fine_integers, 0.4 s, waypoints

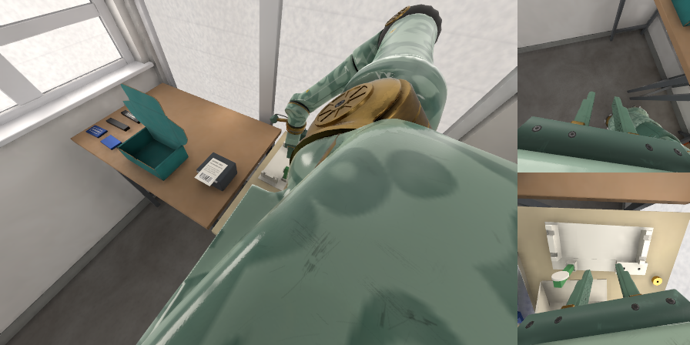R 203 -568 96, 0 -1 -100, 25 -97 1, 42. L 413 283 187, 43 -24 -87, -49 -87 0, 32. Base. Head -60 55. Camera 61 -62 669, 29 -49 -82, -86 -50 0
20324,-56777,9581,31031,3892,-85,4233,41331,28283,18704,28206,-7314,7503,3204,0,0,0,-10428,9618

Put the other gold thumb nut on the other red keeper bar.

15936,-66138,7805,28446,13122,-186,4232,41334,28261,18681,28209,-7329,7496,3204,19,4,5,-10423,9618
